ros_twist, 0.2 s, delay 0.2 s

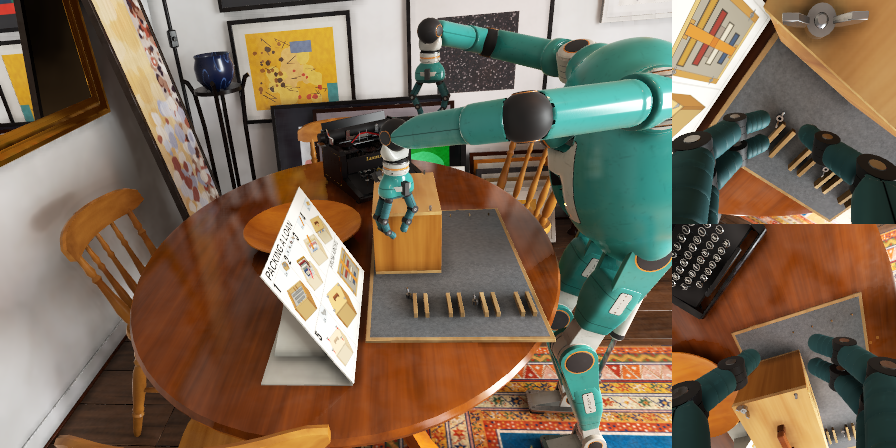R 440 -291 336, 0 -1 -100, -96 27 0, 40, tips 0 -29 145, 12 28 146, -12 28 147. L 560 196 177, 2 1 -100, -81 -58 -2, 24, tips 0 21 146, 12 -20 147, -12 -20 146. Base. Camera 567 1273 736, 11 -89 -44, -99 -8 -9

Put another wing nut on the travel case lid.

right_twist: {linear: {x: 0.000, y: 0.000, z: 0.000}, angular: {x: 0.00, y: 0.00, z: 0.00}}
right_gripper: {position: 0.040}
right_thumb: {thumb_x: 0.000, thumb_y: 0.000, thumb_z: 0.000}
right_index: {index_x: 0.000, index_y: 0.000, index_z: 0.000}
right_middle: {middle_x: 0.000, middle_y: 0.000, middle_z: 0.000}
left_twist: {linear: {x: -0.036, y: 0.065, z: -0.182}, angular: {x: -0.02, y: 0.00, z: -0.23}}
left_gripper: {position: 0.024}
left_thumb: {thumb_x: 0.000, thumb_y: 0.000, thumb_z: 0.000}
left_index: {index_x: 0.000, index_y: 0.000, index_z: 0.000}
left_middle: {middle_x: 0.000, middle_y: 0.000, middle_z: 0.000}
cmd_vel: {linear: {x: 0.000, y: 0.000}, angular: {z: 0.00}}
